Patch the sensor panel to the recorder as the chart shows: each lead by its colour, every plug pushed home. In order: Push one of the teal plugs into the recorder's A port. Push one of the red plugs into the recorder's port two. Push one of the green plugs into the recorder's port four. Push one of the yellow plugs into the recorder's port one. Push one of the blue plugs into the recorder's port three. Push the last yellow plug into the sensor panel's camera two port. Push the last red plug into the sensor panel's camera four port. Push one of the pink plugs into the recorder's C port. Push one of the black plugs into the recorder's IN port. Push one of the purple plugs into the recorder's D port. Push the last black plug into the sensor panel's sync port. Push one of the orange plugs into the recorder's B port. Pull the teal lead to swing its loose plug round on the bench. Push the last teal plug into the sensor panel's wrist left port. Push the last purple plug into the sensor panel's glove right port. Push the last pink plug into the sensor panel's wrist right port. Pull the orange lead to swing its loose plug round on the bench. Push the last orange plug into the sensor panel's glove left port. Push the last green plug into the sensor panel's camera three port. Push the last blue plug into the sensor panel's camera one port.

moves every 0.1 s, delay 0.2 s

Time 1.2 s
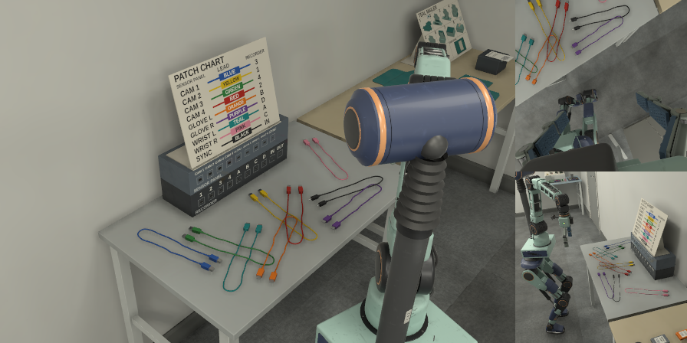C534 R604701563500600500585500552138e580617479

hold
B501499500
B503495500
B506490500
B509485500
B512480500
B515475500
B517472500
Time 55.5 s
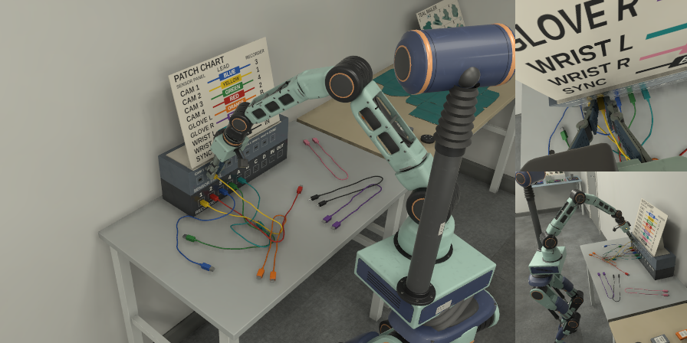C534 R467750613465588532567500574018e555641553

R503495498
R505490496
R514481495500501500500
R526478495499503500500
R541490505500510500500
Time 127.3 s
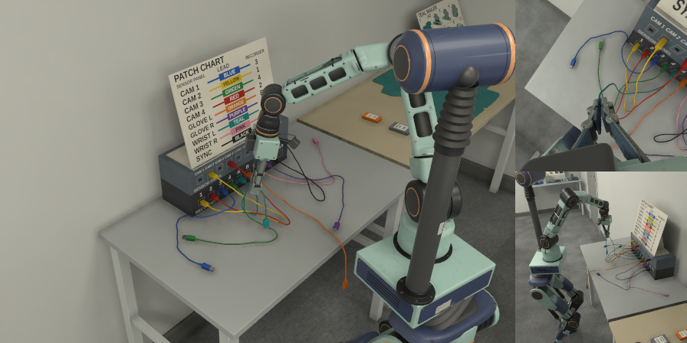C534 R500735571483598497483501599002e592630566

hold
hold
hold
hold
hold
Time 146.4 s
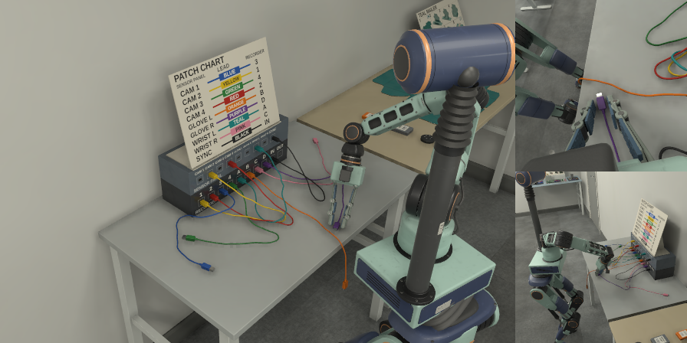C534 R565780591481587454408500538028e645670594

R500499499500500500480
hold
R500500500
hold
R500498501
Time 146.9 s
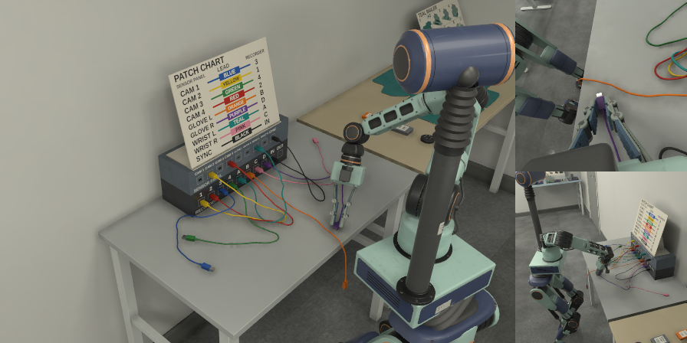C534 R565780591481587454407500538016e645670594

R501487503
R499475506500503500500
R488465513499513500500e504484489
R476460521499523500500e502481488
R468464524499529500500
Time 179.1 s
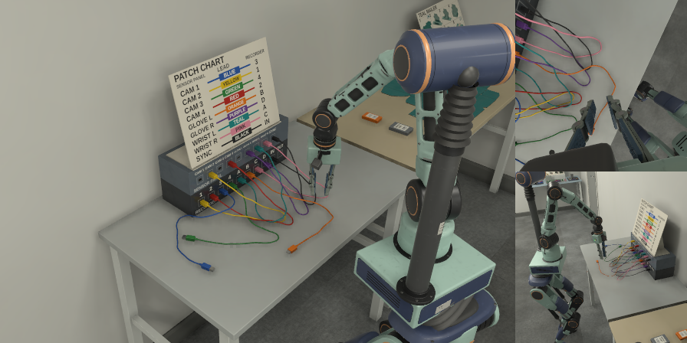C534 R549750592501599514600500493028e600619546

R492509487495478500500
R491510486494472499500
R490510487494469499500
R491509488496468499500
R493508489498468499500
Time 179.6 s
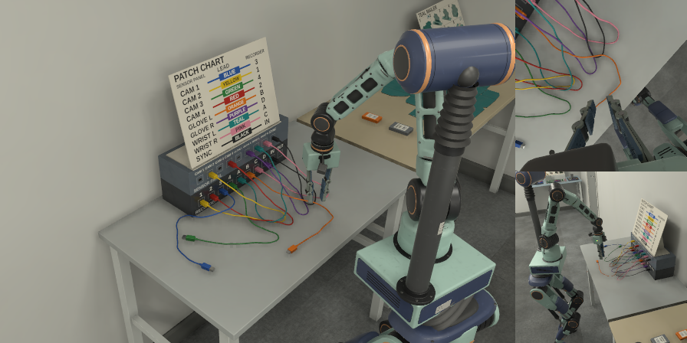C534 R546754586499600507596499526028e601621551

R493508488500468501500
R493508490502468503500e505503508
R493507491503468504500e507503507
R493507490503468504500e507504508
R493508490503468505500e508505510
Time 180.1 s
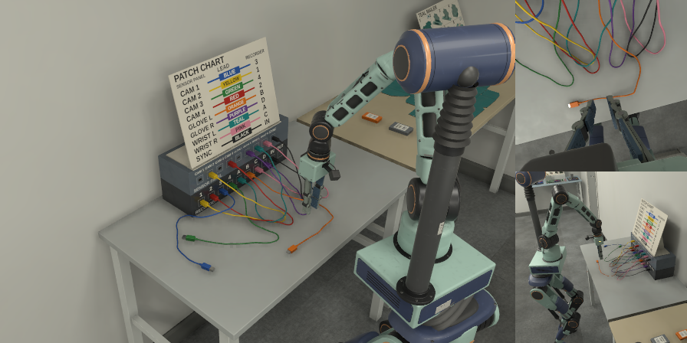C534 R542758581495600504569500572028e602624558

R493507490502469505500
R493507490501468505500
R493508490500468505500
R493508490499468506500
R493508489499469508500
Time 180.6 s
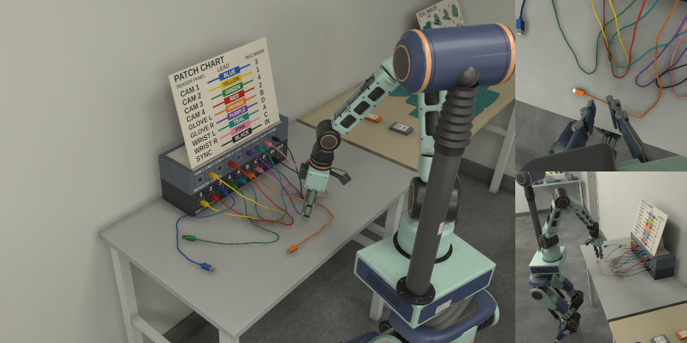C534 R538762575483599501509500600028e607627564

R492508489497470510500e529531537
R492508488495470512500e537543544
R492509489494471513500e539555546
R491510487493472513500
R490511485493477510500
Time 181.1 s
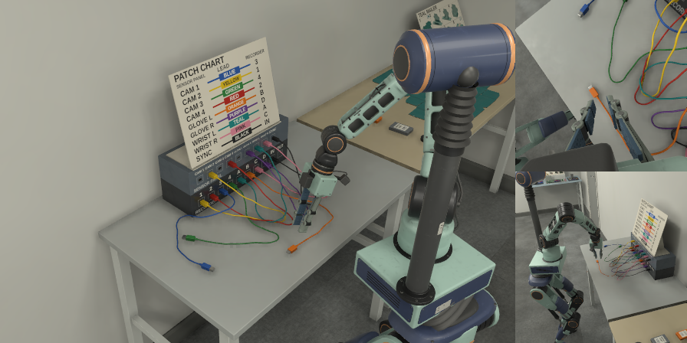C534 R534766569470594483453501588028e620642583

R491512485494483507500
R494508490496491503500
hold
hold
hold
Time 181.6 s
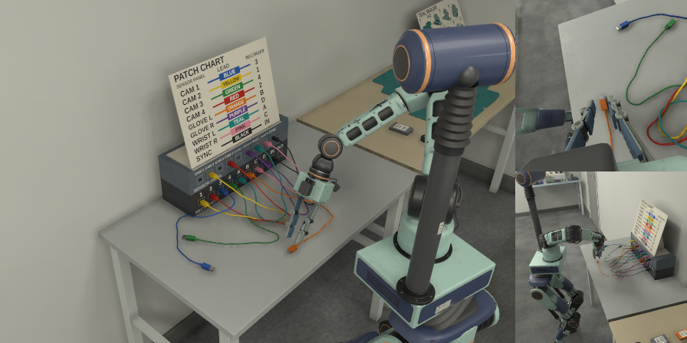C534 R529771563466586463428501569028e629667599

R501506501501501501500
R502512502
R501516501500501500500
R500517501
R500514500
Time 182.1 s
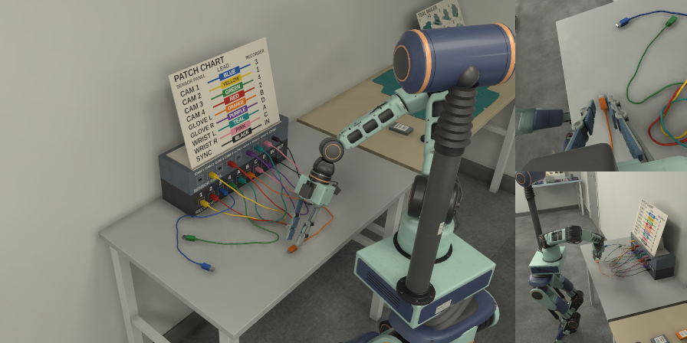C534 R530774563465586464429500570028e629668599

R500510500
R500506500
R500504500
hold
hold
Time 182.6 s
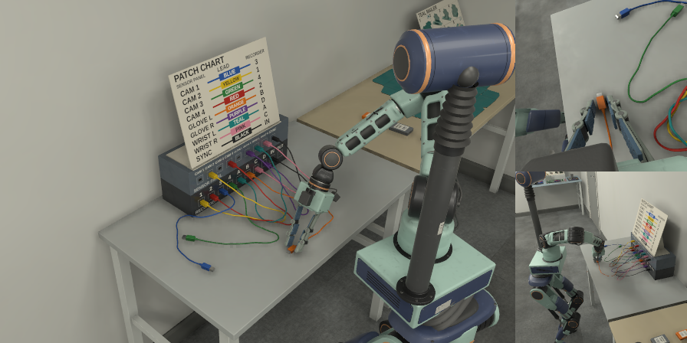C534 R530780563465586464429500570028e626670601

R500500500500500500493
R500500500500500500490
R500500500500500500490
R500500500500500500479
hold
hold
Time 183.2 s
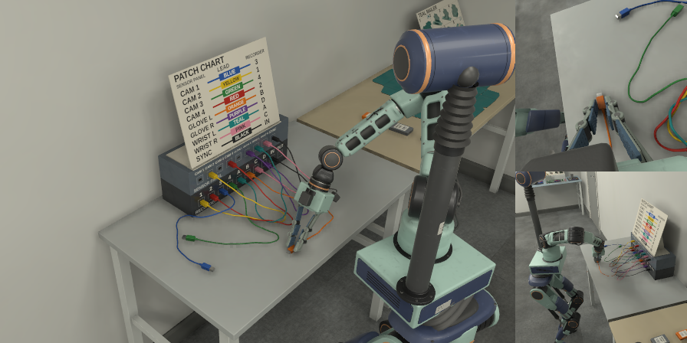C534 R530780563465586464429500570018e626670601

hold
R500498501
R501488503500501500500
R501475506500503500500
R497465516500509500500
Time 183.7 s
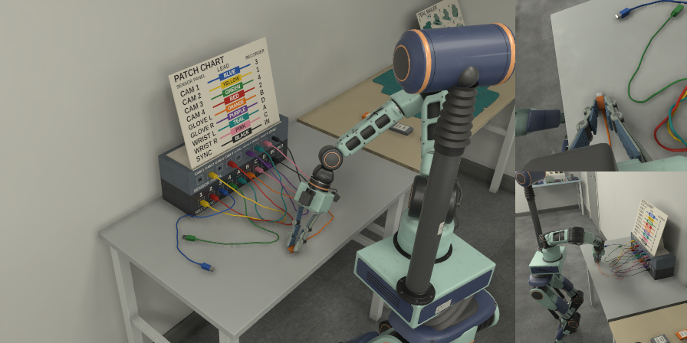C534 R530780563465586464429500570016e626670601

R490460528499518500500e517477483
R484462538499525500500e510473481
R480467542499530501500e498467479
R477471544500533501500e488461476
R478475545500534501500e477458473
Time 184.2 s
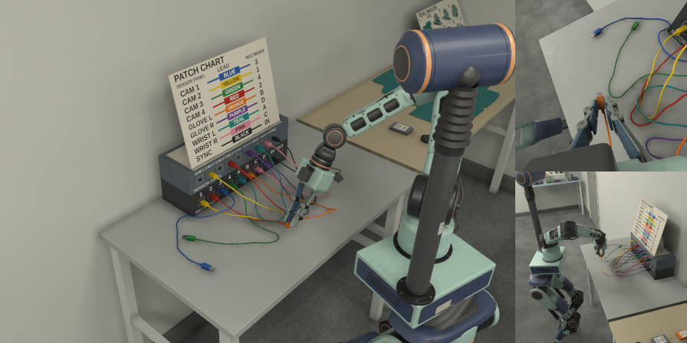C534 R527763575457587474448500586016e633659593

R478479544500533501500e468458470
R479481544501533500500e460460468
R478483544501533500500
R477484547501534500500
R476488551501533501500
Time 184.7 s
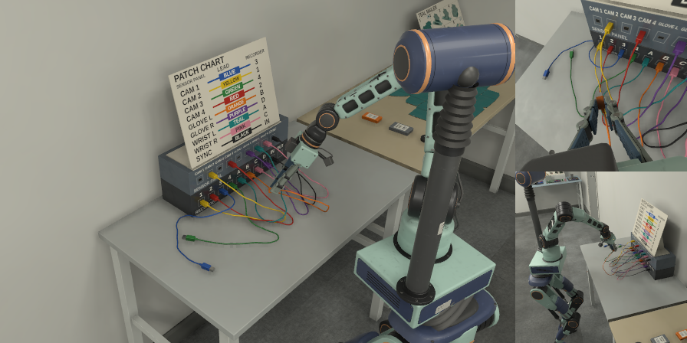C534 R516751596449586499501501600016e620638579

R474492552502531501500
R471501548502526500500
R469509541502520500500
R475513530501511500500
R482511519
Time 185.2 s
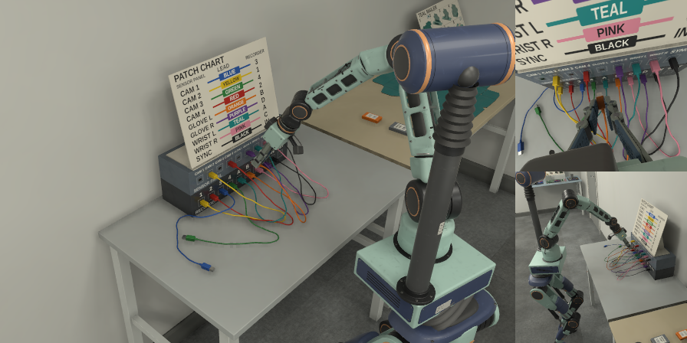C534 R501745625458586530560502580016e591632570

R492507509
R498504503
R500501500
hold
hold
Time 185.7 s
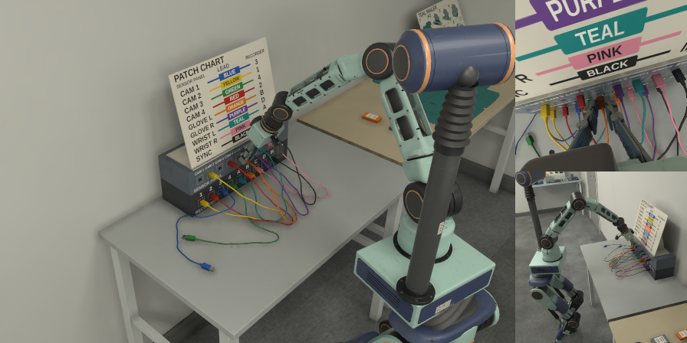C534 R493749634461585534567501574016e581638573

hold
R500501500
R498502501500500499500
R497502503
R496501503
R496499503
